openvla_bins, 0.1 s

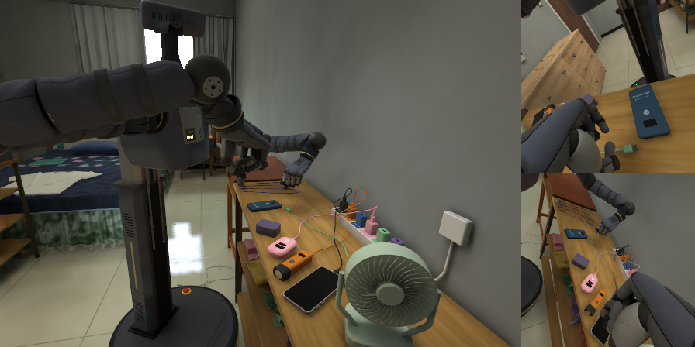R -41 17 546, -3 96 28, 57 -21 80, 0, tips 21 44 80, 17 48 125, 7 44 74, -10 40 66, -21 35 61. L 120 64 1048, -9 94 33, 76 -16 63, 6, tips 18 -32 106, 18 -62 108, 7 -44 74, -10 -41 66, -21 -39 59. Base. Camera 442, 3 -96 -28

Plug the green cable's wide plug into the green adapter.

128 128 128 128 128 128 0 128 128 128 128 128 128 128 128 128 128 128 128 128 128 128 128 140 128 128 141 134 16 128 128 128 128 128 128 128 128 128 128 128 128 128 128 128 128 128 128
